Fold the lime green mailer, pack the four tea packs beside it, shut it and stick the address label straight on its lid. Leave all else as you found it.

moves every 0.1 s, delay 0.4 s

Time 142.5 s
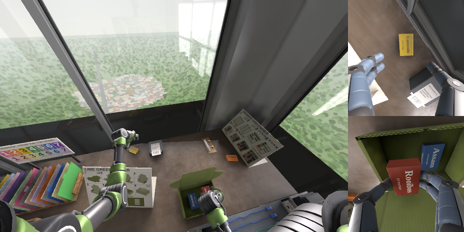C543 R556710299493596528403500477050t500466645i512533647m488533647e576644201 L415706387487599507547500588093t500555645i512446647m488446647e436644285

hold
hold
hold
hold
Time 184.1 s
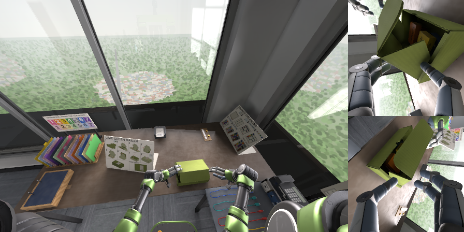C543 R570706330431560541447420527038t500475644i512536646m488524646e554656238 L510721341584532543467594493063t500540645i512460647m488459646e447656240

R452495503489520493500t500498500i500495500m500501500 Li500500499
R449500507489520494500t500499500 Lt500513500
R450505509490519495500
R456511509491517496500 Lt500513499
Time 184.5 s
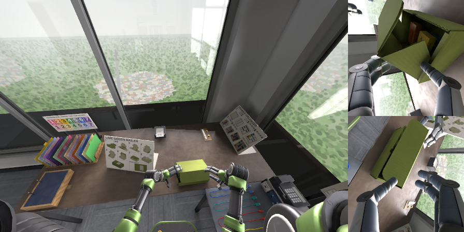C543 R559699327448572545446431548041t500472646i512533646m488527647e553655229 L510721341584533543467594493063t500540646i512460647m488459646e447656240

R465518509492514497500 Li500500501
R476525508493510497500 Lt500514499
R485528509494506497500
R492529509495503496500
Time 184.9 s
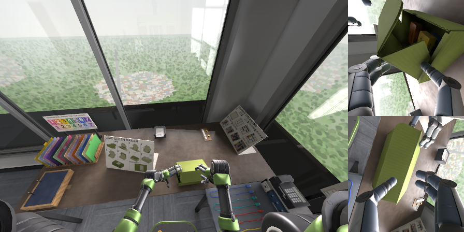C543 R543701330463580546454441566040t500471645i512528646m488528647e558655230 L510721341584533543467594493064t500541646i512460646m488459646e447656240

R496527508
R498526506499501498500 Lt500515500
R499525503501501500500
R500524499503501501500
